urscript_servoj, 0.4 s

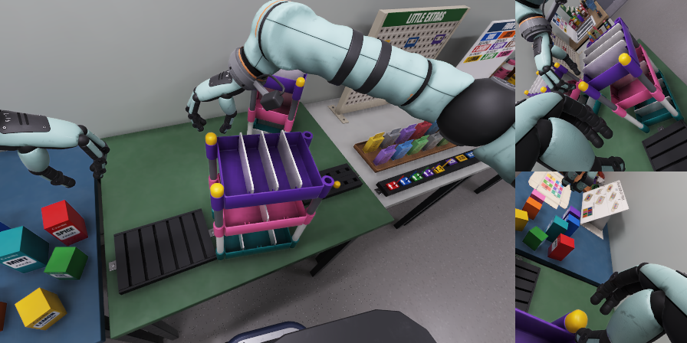R joints 87 16 -61 68 102 -72 16, 506 146 1118, 1 2 -100, 34 94 2, 28, tips 15 21 104, 21 62 104, 5 61 103. L joints 26 65 7 108 137 -115 6, 402 338 1139, 0 0 -100, -42 91 0, 21, tips 13 -22 104, 18 -56 105, 3 -56 105. Torso joints 338. Base. Camera 154 175 1437, 58 -22 -79, -22 -97 11
servoj([1.5213, 0.2791, -1.0567, 1.1904, 1.7789, -1.2522, 0.2873]) # right
rq_move(167) # right
set_thumb([0.015, 0.021, 0.104]) # right
set_index([0.021, 0.062, 0.104]) # right
set_middle([0.005, 0.061, 0.103]) # right
servoj([0.4497, 1.1396, 0.1139, 1.8879, 2.3851, -2.0081, 0.1002]) # left
rq_move(188) # left
set_thumb([0.013, -0.022, 0.104]) # left
set_index([0.018, -0.056, 0.105]) # left
set_middle([0.003, -0.056, 0.105]) # left
set_torso([0.338])
set_base([0.000, 0.000, 0.0000])

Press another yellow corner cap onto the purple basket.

servoj([1.4704, 0.3896, -1.0002, 1.1882, 1.8579, -1.3050, 0.1599]) # right
rq_move(139) # right
set_thumb([0.013, 0.014, 0.104]) # right
set_index([0.019, 0.064, 0.105]) # right
set_middle([0.004, 0.064, 0.105]) # right
servoj([0.4512, 1.1387, 0.1121, 1.8879, 2.3838, -2.0080, 0.1008]) # left
set_thumb([0.012, -0.022, 0.104]) # left
